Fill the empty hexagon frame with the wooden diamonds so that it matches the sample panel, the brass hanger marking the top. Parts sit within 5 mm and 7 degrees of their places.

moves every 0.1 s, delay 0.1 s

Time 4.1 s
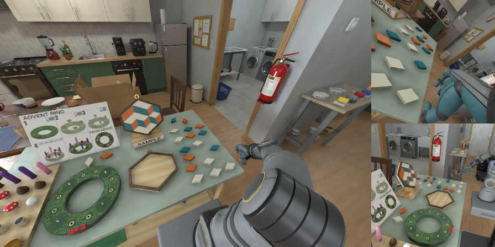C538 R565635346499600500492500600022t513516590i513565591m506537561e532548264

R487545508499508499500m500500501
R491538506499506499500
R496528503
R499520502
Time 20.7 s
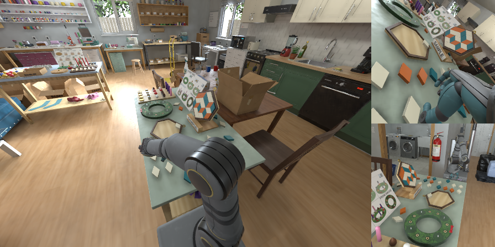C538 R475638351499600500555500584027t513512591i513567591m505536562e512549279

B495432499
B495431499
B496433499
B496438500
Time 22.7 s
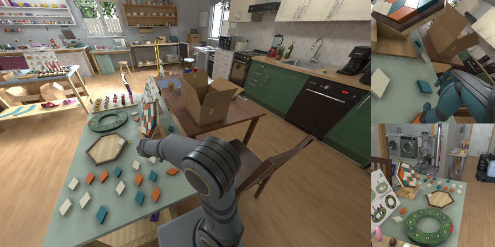C538 R472638351499600500555500584027t513512591i513567591m505536562e507550281

B505466500
B504480500
hold
hold
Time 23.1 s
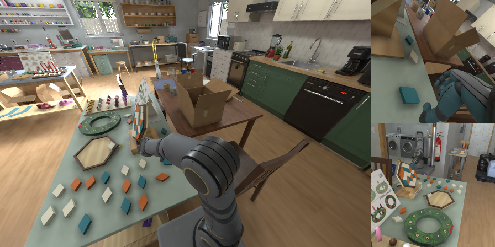C538 R472638351499600500555501584027t513512591i513567591m505536562e508550282

hold
hold
hold
R499500505501496500500
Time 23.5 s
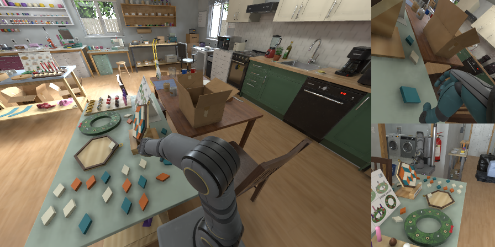C538 R472638352499600500555500584027t513512591i513567591m505536562e509550282

R498501511502492500500
R497502519503485499500
R496504524504480499500
R494504528504477498500
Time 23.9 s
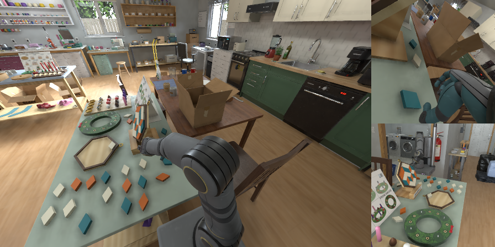C538 R472638355500600502546498589027t513512591i513567591m505536562e509550283

R494504529505476498500
R493504530505476498500
R494504530505475498500
R494504530505475498500
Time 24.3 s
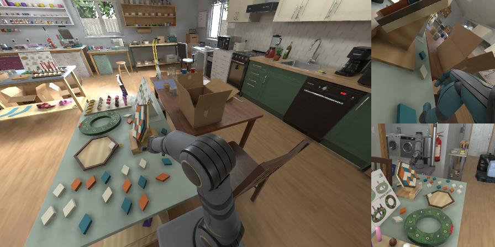C538 R469640365501600508519492598027t513512591i513567591m505536562e508551285

R494504530505475497500
R494503530505476497500
R494504530505476496500
R494504530505476496500
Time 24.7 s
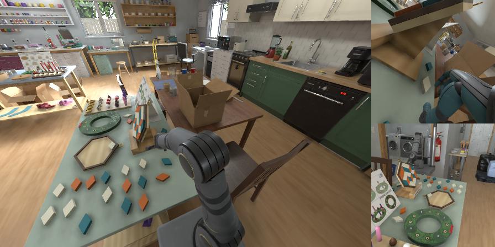C538 R467641375502599513490487599027t513512591i513567591m505536562e507552290

R494504531505476496500
R494503530505475495500
R494504530504475495500
R494504530504476494500
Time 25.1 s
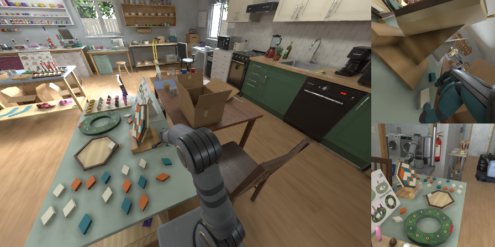C538 R465643386503598520462483591027t513512591i513567591m505536562e505555296

R494504531504476494500
R494503531505476494500
R494502531505476494500
R494501531505476494500
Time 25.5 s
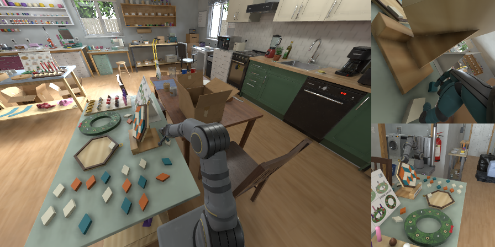C538 R462645396504597525437483576027t513512591i513567591m505536562e514561309

R494501531504476493500
R494501531504476493500
R494502531505476492500
R494503530505477492500
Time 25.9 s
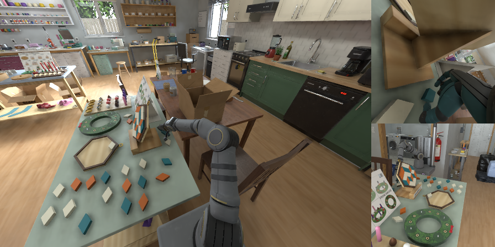C538 R460645406505595530417487555027t513512591i513567591m505536562e529575323

R494503530505477491500
R494504529504477491500
R494506528504478491500
R495512523503482492500
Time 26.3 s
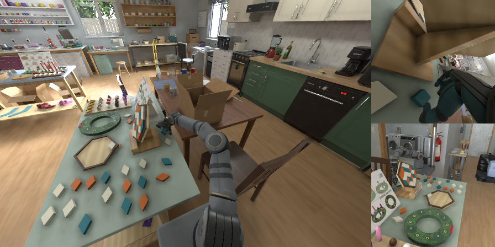C538 R458646416505593536405493530027t513512591i513567591m505536562e530593332

R497519518503486493500
R498522511502491496500
R500520506
R500512502
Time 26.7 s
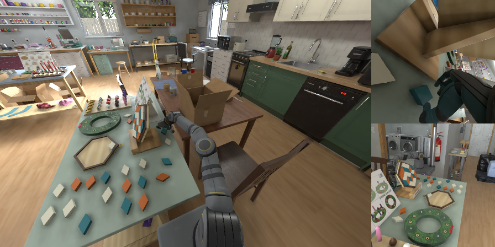C538 R457653422506592539401500515027t513512591i513567591m505536562e520604335

hold
hold
hold
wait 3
R499503500
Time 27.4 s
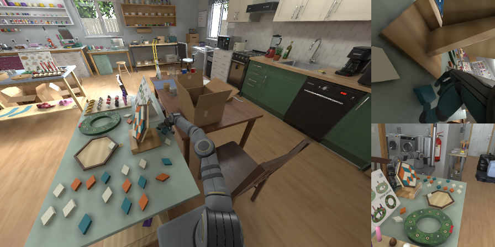C538 R457655422505592540401500514027t513512591i513567591m505536562e520606335

R499506500501501499500
R499508500
R500507500
R501505501
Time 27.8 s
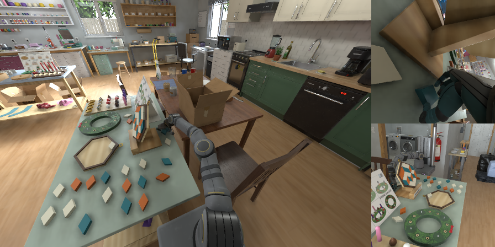C538 R456657423506591541401500515027t513512591i513567591m505536562e519607335

hold
hold
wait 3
Rt501505500i501495500
hold
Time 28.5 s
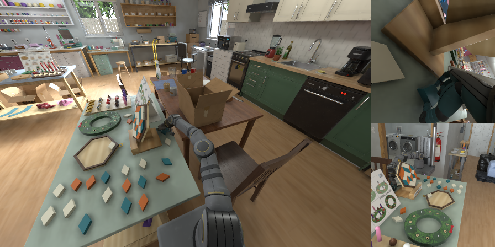C538 R457658423507591541401500515027t513512591i513567591m505536562e519607335

Ri500495500
Rt499498500i500499500
Rt499501499i500497499m500500499
Rt500502499i501496499m500500497
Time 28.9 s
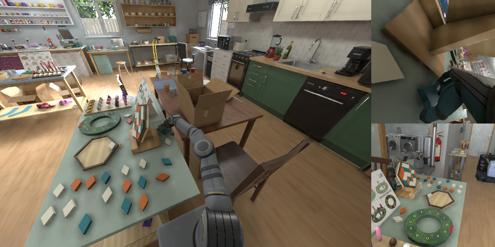C538 R457658423507591541401500515022t514515591i513563592m505536562e519607335

R500494500t500504499
R500485500t501504499i501496499m500500497
R502471496500501501500m500500497
R505459489499503501500i500496499
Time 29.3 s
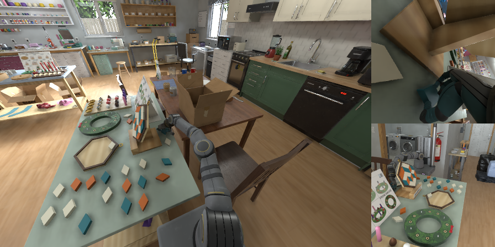C538 R456656423507591541401500515022t513515590i514562591m505537559e519607335

R511457477499506501500m500500497e535461492
R517467462498509501500
R523480449498512501500
R527489441497513502500m500501498
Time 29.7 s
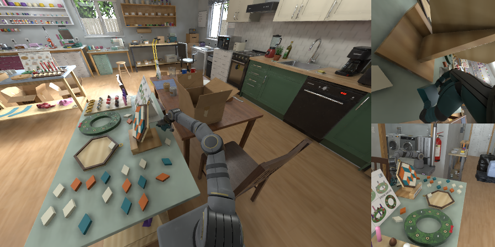C538 R459643417508591540402500521021t514516590i514562591m505537556e529595333

R529493439497514502500
R529494439497515502500
R528493439497515501500e509441446
R528492439497515501500
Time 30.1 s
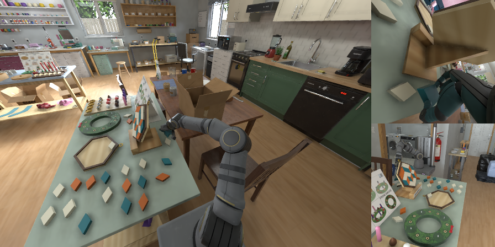C538 R468640397512593536407498536022t514516590i514562591m505538554e541574319

R527492441497514500500
R526493444498514500500
R523494451498512500500
R519495458499510500500
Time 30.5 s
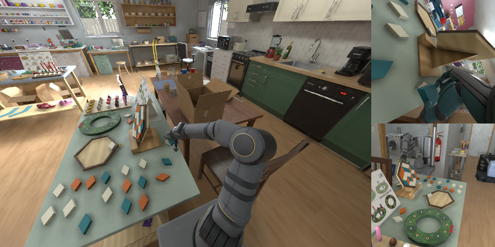C538 R478637377517593532414498551022t514516590i514562591m505538554e539556299

R515497467499508500500
R511498476499506500500
R507499485499504500500
hold
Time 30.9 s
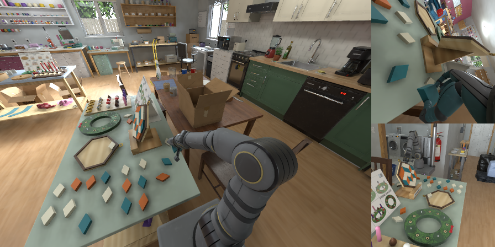C538 R484636364520594529420498560022t514516590i514562591m505538554e534549283

hold
hold
hold
B500503500
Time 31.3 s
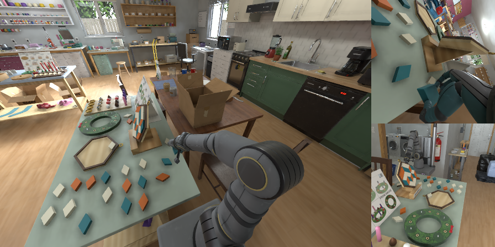C538 R485636362520594528421499562022t514516590i514562591m505538554e534549281

B498512500
B496525500
B494539500
B493550499
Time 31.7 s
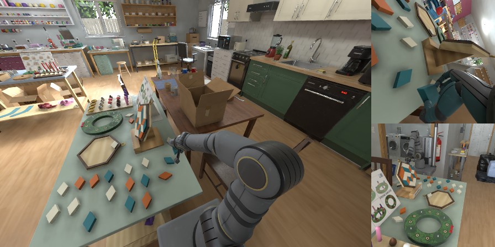C538 R484636362520594528421499562022t514516590i514562591m505538554e536549281

B492559499
B491565499
B490568500
B489568500
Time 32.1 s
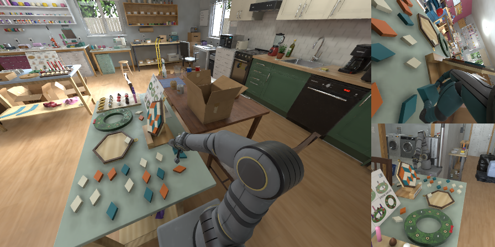C539 R484637361520594527421499562022t514516590i514562591m505538554e536550279

B489565500
B491559499
B493550499
B496538499
